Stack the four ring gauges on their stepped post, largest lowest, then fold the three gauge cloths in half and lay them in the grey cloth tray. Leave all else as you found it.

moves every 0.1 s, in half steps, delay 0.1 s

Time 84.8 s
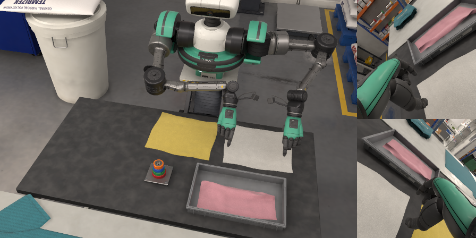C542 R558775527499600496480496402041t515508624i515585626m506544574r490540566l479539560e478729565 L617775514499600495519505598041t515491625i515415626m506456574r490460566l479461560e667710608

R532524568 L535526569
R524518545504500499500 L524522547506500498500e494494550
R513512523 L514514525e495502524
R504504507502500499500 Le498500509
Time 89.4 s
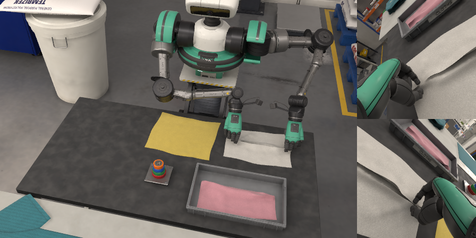C542 R567795540500600501483501401000t515535622i517554621m507544565r491541558l479540552e486748574 L625795529500600501517499599001t515467622i517446622m507456564r490459558l479459552e667710619

Rt501512497i501492498 L503506497t502487496i501507498m500499499
Rr500502499l500501499 Lt502486496i501508497r500499499
Rt501513496i501491497 Lr500498499
Rt501514496i501490497 Lt502485496i501508497
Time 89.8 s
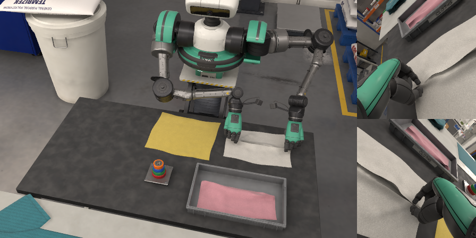C542 R567794540500600501483501401000t515536622i517553623m507545563r490542556l478542551e486748574 L625795529500600501517499598000t515465623i517447622m507455563r490458557l478459551e667710619

hold
Rt502515495i502490496 Li501509497
Rt502516495i502489496 Lt502485495
R499502496t501512496i501492497 L503502497t501488496i500506498
R499490496t501510497i501494498 L503488497t501490497i500504499
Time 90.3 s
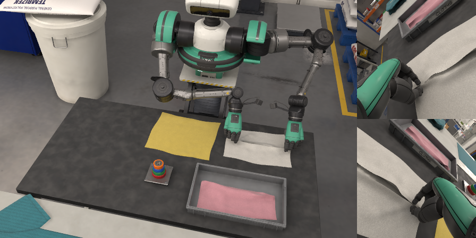C542 R567794540500600501483501401000t515536623i517552623m507545563r490543556l478542551e486748574 L625795529500600500517500598000t515465623i517447623m507455563r490457556l478459551e667710619

R499472498t501508498i501495499 L503472497t501493498i500503500
R500448500t501506499i501497499 L500450500t501496499i500502500
R499438502t501505499i500497499 L499438502e495494526
R499442502e502474485 L499442502t501497500
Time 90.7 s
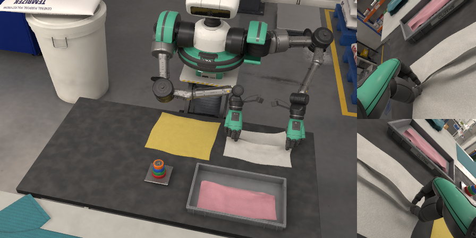C542 R567789539500600501483501402000t515538623i517553624m507545563r490543556l478542551e486747573 L625789528500600501517499599000t515461622i516445624m507455563r490457556l478459551e666709622

R498460501i500497499m500500501l500500501e501470483 L500456500t501498500i500502500m500500501
R499478498t501504499r500500501e501476489 L500476500r500501501l500500501
Rm500500502 Lm500500502
Rt501503499i501498500l501499501 Lt500497499
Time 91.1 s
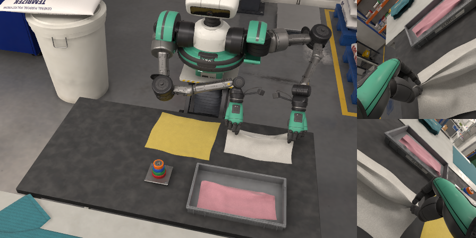C542 R567780539500600501483501402000t515538623i517553624m507545563r490543556l478542551e486742570 L625780528500600501517499599000t515461623i516445624m507455563r490457556l478459551e665708625

R500500500i500498500r500500501 Lr500500501
Ll501500501
Rt500504499i500497499m500500501r500499501l500500501 Lm500501501r500500501
Lt500498500
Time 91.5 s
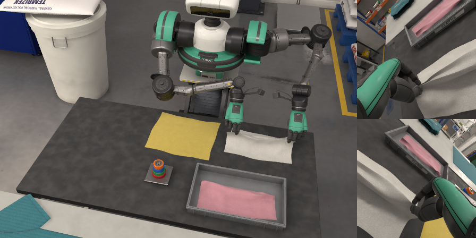C542 R567780539500600501483501401000t515538623i516553625m507545565r490543558l479541552e487742570 L625780528500600501517499599000t515461623i516445625m507455565r490458558l478459552e665708625

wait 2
Lt500497499i500503499
hold
R501506504t500503499i500498499m500499501r500500501 L501506502t500498499i500502499m500500501r500500501l501501501
R501522510t501498500i500503500m500499503r500500502l500500502 L502522508t500503500i500497500m500500502r500500502l501502502
R502532514t500492501i499509501m500500504r500500504l501498505 L502534514t500508501i499492501m499500507r500503504l500501502
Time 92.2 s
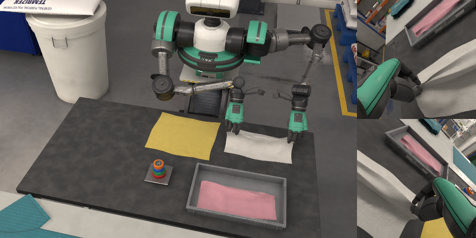C542 R567780540500600501483501401000t515538624i516554625m507544566r490542559l478541553e487742570 L625780528500600501517499599000t515461623i516445625m507456566r490458559l479459553e665708625

R501534512t500490501i499511501m500500505r500499503 L502534514t500510501i499490501r500502504l501502503
R501526510m499501504r500500502l500499504 L501526512t500508501m500500505r500502504l500502503
R500514506i499504500m500500502r500500502l500500502 L500514506m500500502r500500502
R501504502m500500502 Lm500500501r500500502l500500502
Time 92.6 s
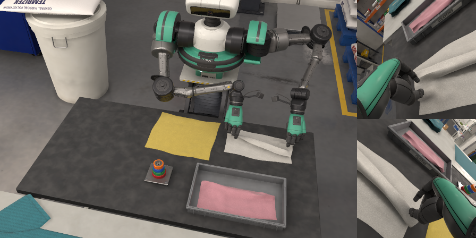C542 R567787542500600501483501402009t515530624i516564625m506544572r490541562l479539558e487745572 L626787531500600501517499599009t515470624i516436625m506456573r490460563l479462557e665708626

Rr500500502 Lm500500501
R500490500 L500490500
R500472500m500499501r500499501 L500472500r500499501l500499501e498498513
R498456492r500499501 L498456492e498500509
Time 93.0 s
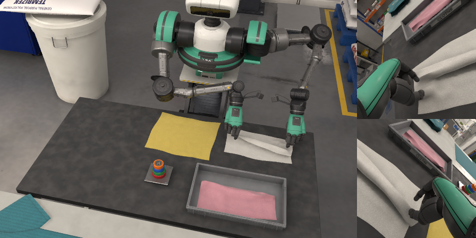C542 R567787542500600501483501402011t515528624i515565625m506544574r490541565l479539559e487745572 L626787531500600501517499599011t515472624i515435625m506456574r490460565l479462559e665707626

R495450476e498460480 L495448476e502502491
R493456462e495450474 L493456462
R493474456e494458479 L493474456
R494490464e494472487 L494490464
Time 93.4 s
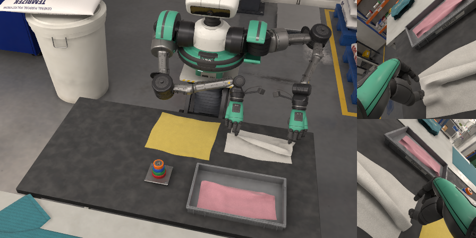C542 R567777538500600500483500401011t515528624i515565625m507543574r490540566l479539559e486738569 L625777527500600500517500599011t515472624i515435625m506456574r490460566l479461559e666708624

R497498482 L497496482
R497498497
hold
hold
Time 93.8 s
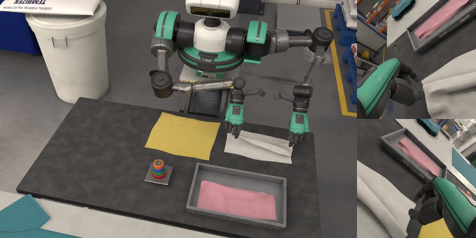C542 R566776533500600501483501402011t515528624i515565625m507543574r490540566l479539559e485734567 L624776522500600501517499599011t515472624i515435625m506456574r490460566l479461559e667708620

hold
R501508498494500502500 L501504496498494499500
R501514496487502504500 L500506492494486500500
R500520494478504504500 L500508485489478499500
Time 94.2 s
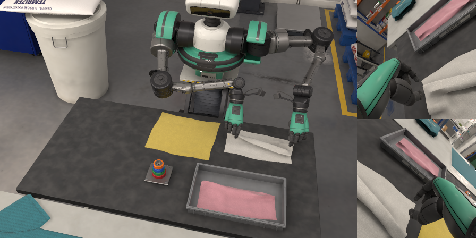C542 R566777533500600499483499402011t515528624i515565625m507543574r490540566l479539559e485734567 L624776522500600500515500599011t515472624i515435625m506456574r490460566l479461559e667708620

R498524492474506503500e508516506 L499510482489474499500
R498528492474504503500e508530514 L500512479487470498500
R500530494478504504500e509538518 L500512479487468498500
R501530496484502503500e508540521 L500512479485468498500
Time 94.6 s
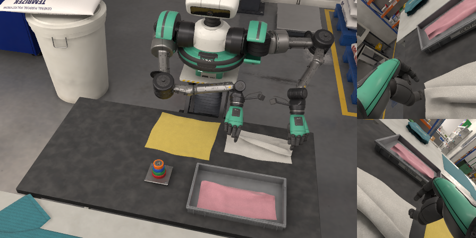C542 R565781531496598483480482404011t515528624i515565625m507543574r490540566l479539559e487738568 L625779518502600493498507600011t515472624i515435625m506456574r490460566l479461559e667710617

R502532499490502501500e506542521 L500512479485470498500
R499530498e503540524 L500512479487470498500
R500532500e503540526 L500514479487470498500
R500530500e502538527 L499514482487472498500
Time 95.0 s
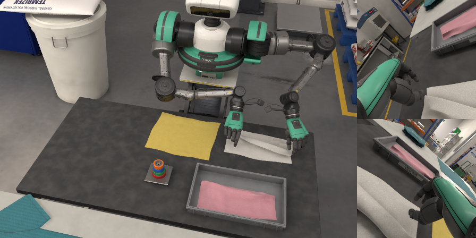C542 R565787530494597475479474406011t515528624i515565625m507543574r490540566l479539559e488746573 L625781514505599484479517596011t515472624i515435625m506456574r490460566l479461559e667713610

R500528500e503534524 L500518485489478499500e498492449
R500518500e501522516 L499522490494484500500
L500528494496490499500
L501532496498494499500
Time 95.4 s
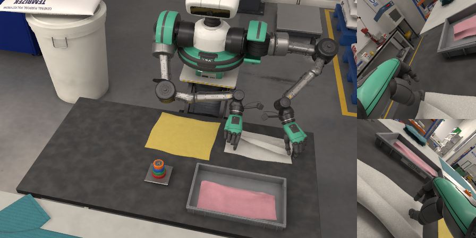C542 R565793530494597475479474406011t515529624i515565625m507543574r490540566l479539559e489753577 L625784510510597477462525589011t515472624i515435625m506456574r490460566l479461559e667712599

L501534498
Rt501498501 L499532498
L500530500
Rt501497501 L500520500
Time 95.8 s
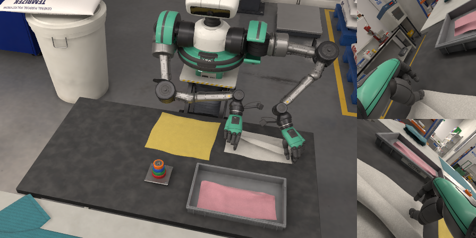C542 R566793530495597475479475406010t514530624i515565625m507543574r490540566l479539559e489753578 L625791509511596476459526587011t515472624i515435625m506456574r490460566l479461559e666712594

hold
hold
hold
R497506484t501496500e500508506 L499508484
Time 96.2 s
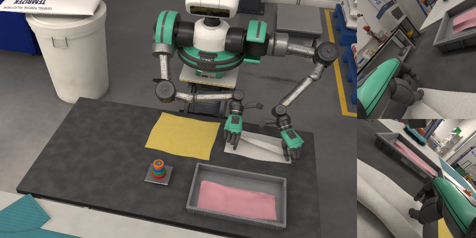C542 R565793530495597475479474406009t515530624i515565625m507543574r490540566l479539559e489753578 L625793510511597476459526587010t514471624i515435625m506456574r490460566l479461559e665712593

R494504471e499514511 L495506468
R491506461t501498500e498508507 L494508458t503501501
R490508457 L493510456t506498500
R490510457t501506500 L493510456
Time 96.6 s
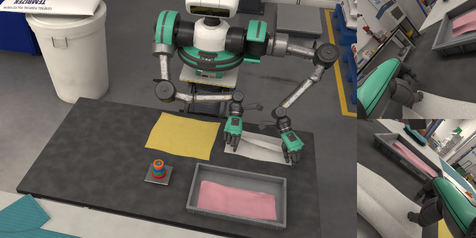C542 R565793526495597476479475405018t515521625i515565625m507543574r490540566l479539559e489754579 L624793505511597477459526587014t510475625i515435625m506456574r490460566l479461559e664711588

R490510459t501507500 L493510456t508496500
R490510457t501510499 L492508457t509496500
R488510458t501509499e496484487 L492508457t509496500
R490510459t501509499e497480484 L492508457t508497500
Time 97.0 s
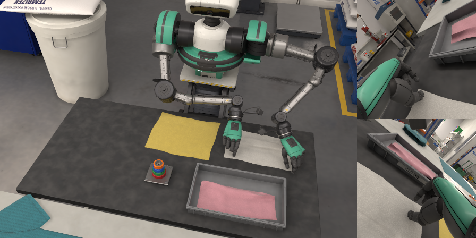C542 R563793519495597476479475405014t515525625i515565625m507543574r490540566l479539559e489753578 L622793497511597477459526588012t514472624i515435625m506456574r490460566l479461559e662711581

R490508459 L492506459
R491508461t501507499 L492506459
R489506462 L492506459
R491506463t500504499 L492506459
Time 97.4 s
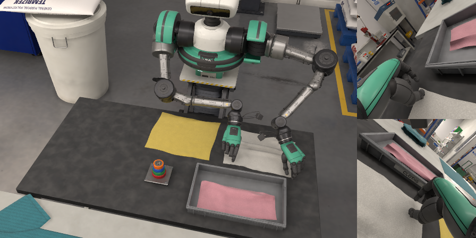C542 R561793512495597476479475405009t516530624i515565625m507543574r490540566l479539559e488750576 L620793489511597477459526587011t516471624i515435625m506456574r490460566l479461559e659711575

R494504464498500501500t500502499 L491506463
R496504478t500501499 L495506474500500500500t504498500
R499500490t499500500 L499502488
R501482496t500499500 L501486496
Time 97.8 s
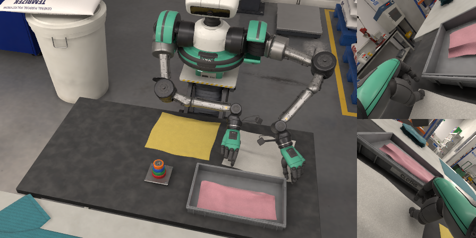C542 R560793507494597475479475406007t516532624i515565625m507543574r490540566l479539559e489749575 L619793484511597477459526588011t516472624i515435625m506456574r490460566l479461559e656711570

R502462499e497484488 L499464498t503498500
R502448508502500499500t500497501e493472483 L500448506500506500500t498500500
R503448516504500499500t500495501i500503500e495472483 L504448520504512501500t496504500i500497500
R505462526508500498500t500490500i500508500e496476485 L508462535509520502500t496510500i500492500
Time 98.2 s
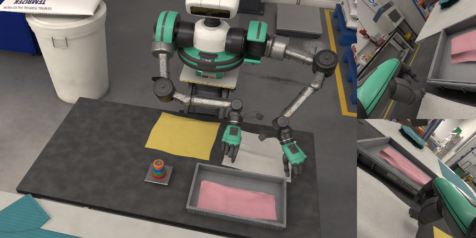C542 R560786507495597476479475405010t515530624i515565625m507543574r490540566l479539559e488746573 L619786484510597477461525589010t518470624i515435625m506456574r490460566l479461559e658710573

R508482533510500499500t500486500i500513500e499480488 L509480545511526501500t498514500i500487500
R509492537512502499500t500483500i500516500e500486492 L508492550513532500500t499517500i500484500
R509494537514502498500i500512500e502486493 L508494550513534502500i499488500
R509494539514500498500t500493500e500484492 L509496552513532502500
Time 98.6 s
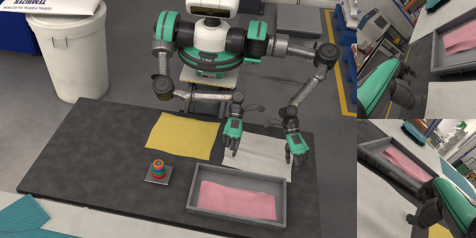C542 R562782514496598483478482404034t515513625i515581625m507543574r490540566l479539559e487742570 L621782494506598484480517596035t515487625i515419626m506456575r490460566l479461559e664710586

R509494539514500498500e501488496 L509494552513532502500i500498500
R509494539513502496500e504498499 L509496552513534500500t500501500
R509496537513502496500e503494497 L508496550513534500500
R509496537514500498500e502486491 L508496550513532502500
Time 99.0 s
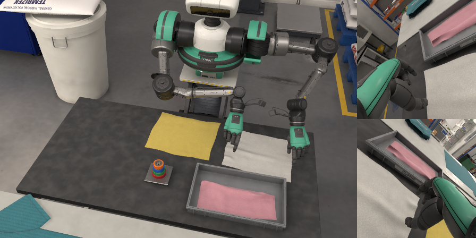C542 R564781523499600492476492403040t515509624i515585625m507543574r490540566l479539559e487740569 L622781505502600492503508600041t515492625i515415626m506456575r490460566l479461559e667711601

R508496533512500499500e502488493 L507494546513530502500
R506496527510500499500e503492497 L506496536511524501500
R504496520e501490498 L505496526506518500500
R501498510504500499500e501492498 L502498514
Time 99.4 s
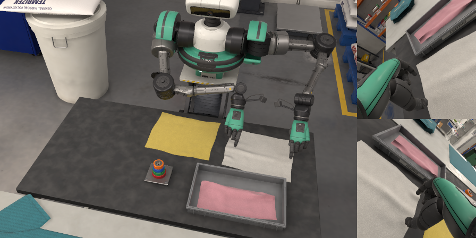C542 R566780529500600500476500403041t515509624i515585625m507543574r490540566l479539559e488738568 L624780514500600500522500598041t515492625i515415626m506456575r490460566l479461559e667711610

hold
R500500500
hold
R500504500 L500504500
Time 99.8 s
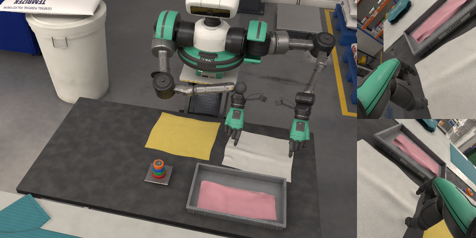C542 R566780530500600501476501403041t515509624i515585625m507543574r490540566l479539559e488737568 L624780515500600500524500597041t515492625i515415626m506456575r490460566l479461559e667711612

R498518507500504500500 L496520501500504500500
R497536511500506500500 L492538502500506500500
R496548514500508500500 L492550502500506500500
R495550512500508500500 L492550502500506500500
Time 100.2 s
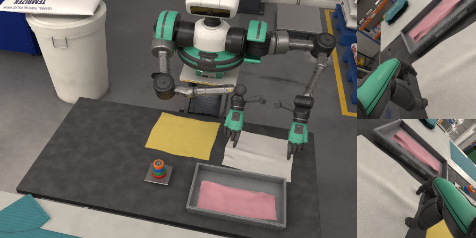C542 R565785532500600501474501404041t515509624i515585625m507543574r490540566l479539559e488739569 L623785515500600500527500596041t515492625i515415626m506456575r490460566l479461559e667710610

R496542509 L495542504500506500500
R497532505500502500500 L496530501
R499524502 L499524502
R500520500 L498520501
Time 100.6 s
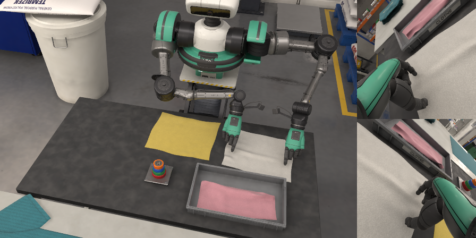C542 R565793533500600501470501404041t515509624i515585625m507543574r490540566l479539559e488743571 L622793515500600500530500595041t515492625i515415626m506456575r490460566l479461559e667710606

R500514500 L500514500
hold
Li500499500
hold
Rt500504500i500497500 Lt500497500i500502500
